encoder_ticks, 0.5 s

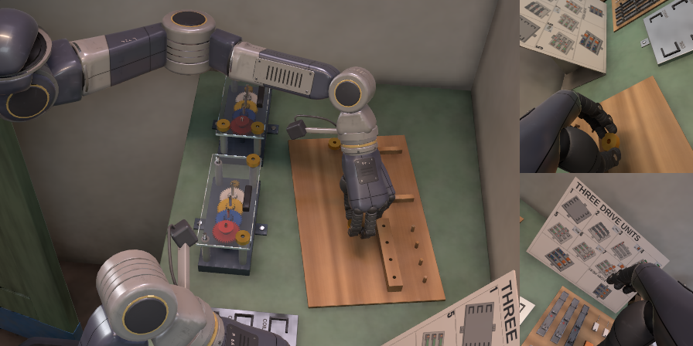R joints 43 84 -38 101 60 -115 35, 491 -240 305, 0 0 -100, 100 0 0, 96, tips 15 -12 123, 21 106 124, 4 106 125, -13 107 122, -28 104 102. L joints 33 80 -79 51 106 -70 -58, 626 175 75, 0 1 -100, -35 94 0, 17, tips 15 -30 124, 24 -62 126, 6 -63 125, -10 -43 56, -22 -42 51. Torso joints 545. Base. Camera 523 -634 1166, -5 64 -77, 100 9 1
2537,3002,1615,3195,2731,738,2443,96,15,-12,123,21,106,124,4,106,125,-13,107,122,-28,104,102,2428,2957,1148,2629,3252,1247,1385,17,15,-30,124,24,-62,126,6,-63,125,-10,-43,56,-22,-42,51,545,0,0,2048

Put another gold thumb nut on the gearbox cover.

2537,3002,1614,3194,2730,738,2442,96,15,-12,123,21,106,124,4,106,125,-13,107,122,-28,104,102,2591,2977,1077,2992,3087,1392,1859,3,17,-38,122,23,-58,124,6,-60,124,-10,-42,56,-22,-42,51,545,0,0,2048
